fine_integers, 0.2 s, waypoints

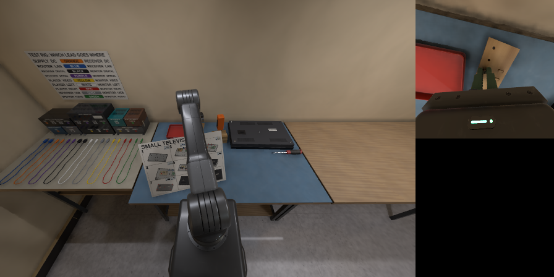R 778 90 26, 0 0 -100, 29 -96 0, 8. Base. Head 0 45. Camera -85 1 757, 71 0 -71, 0 -100 0
77791,9034,2608,31027,4646,-1,812,0,0,0,10,7852

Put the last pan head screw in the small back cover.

77759,9028,5452,31060,4598,223,2,-32,48,-3,7,7852
